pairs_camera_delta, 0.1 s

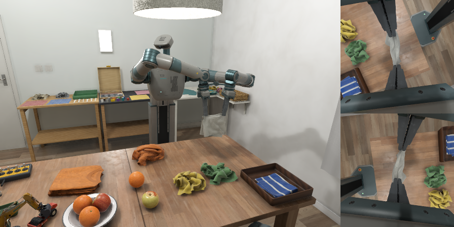R 237 3 1402, 12 94 32, 6 32 -95, 2. L 361 2 1410, -12 94 31, -6 -31 95, 2. Base. Camera 712, 0 -95 -32

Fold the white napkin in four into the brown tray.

R: position x=+0 y=+21 z=+7 rotation rx=+0.0 ry=+0.1 rz=+0.0 grip=-2 | L: position x=+0 y=+21 z=+7 rotation rx=+0.0 ry=+0.0 rz=+0.0 grip=-2 | base forward=+0 left=+0 turn_left=+0.0
